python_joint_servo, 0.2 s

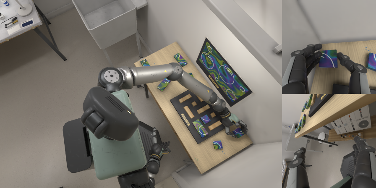R joints -47 16 -10 122 -37 -17 132, 240 -19 -2, 44 72 -53, 33 -68 -66, 126, tips 0 -75 145, 23 74 147, 0 74 147, -23 74 147. L joints 69 8 -109 52 -2 13 148, 712 -136 70, 38 -78 -50, -92 -26 -30, 40, tips 0 31 145, 23 -27 146, 0 -27 146, -23 -31 147. Torso joints 839. Base. Camera 184 -127 1221, 1 34 -94, 96 -27 -9
right.servo_j([-0.827, 0.272, -0.170, 2.136, -0.649, -0.294, 2.297])
right.gripper.move(0.126)
right.move_thumb(0.000, -0.075, 0.145)
right.move_index(0.023, 0.074, 0.147)
right.move_middle(0.000, 0.074, 0.147)
right.move_ring(-0.023, 0.074, 0.147)
left.servo_j([1.205, 0.144, -1.900, 0.909, -0.039, 0.226, 2.578])
left.gripper.move(0.040)
left.move_thumb(0.000, 0.031, 0.145)
left.move_index(0.023, -0.027, 0.146)
left.move_middle(0.000, -0.027, 0.146)
left.move_ring(-0.023, -0.031, 0.147)
torso.move(0.839)
base.move(0.000, 0.000, 0.000)

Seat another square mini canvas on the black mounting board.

left.servo_j([1.200, 0.236, -1.866, 1.113, -0.029, -0.007, 2.598])
left.gripper.move(0.033)
left.move_thumb(0.000, 0.024, 0.144)
left.move_index(0.023, -0.025, 0.146)
left.move_middle(0.000, -0.025, 0.146)
left.move_ring(-0.023, -0.025, 0.146)
